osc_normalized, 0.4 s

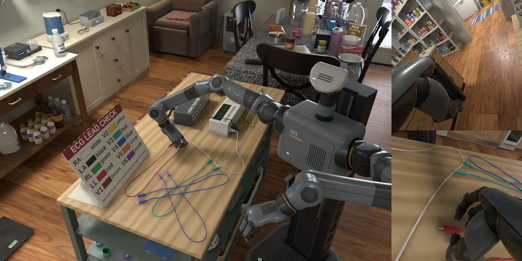R 284 -621 24, -32 -8 -94, 6 99 -10, 12, tips 18 27 107, 26 66 109, 6 44 74, -13 40 67. L 613 141 294, 16 -11 -98, -83 52 -20, 0, tips 15 -40 121, 24 -49 124, 6 -50 124, -13 -52 121. Base. Camera 1170 555 1129, -53 -63 -57, -76 65 0

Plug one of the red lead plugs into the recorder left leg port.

[-0.001, 0.027, -0.039, 0.011, -0.008, -0.039, 0.74, 0.000, 0.000, 0.000, 0.000, 0.000, 0.000, 0.000, 0.000, 0.000, 0.000, 0.000, 0.000, 0.000, 0.000, 0.000, 0.000, 0.000, 0.000, 1.00, 0.000, 0.000, 0.000, 0.000, 0.000, 0.000, 0.000, 0.000, 0.000, 0.000, 0.000, 0.000, 0.000, 0.000, 0.000]
